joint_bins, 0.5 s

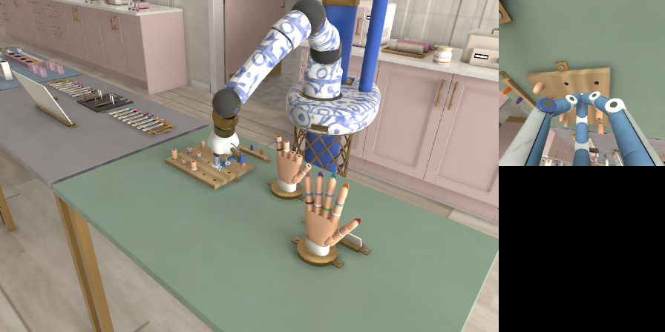R joints -2 61 -29 79 8 59 39, 513 -205 68, -32 -23 -92, 50 -87 4, 0, tips 0 -7 146, 6 3 146, -7 4 146. Torso joints 592. Base. Camera 1420 226 622, -82 -31 -49, -36 93 2

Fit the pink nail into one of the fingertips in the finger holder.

138 87 153 193 102 69 37 0 128 128 128 128 128 128 128 128 128 128 128 128 128
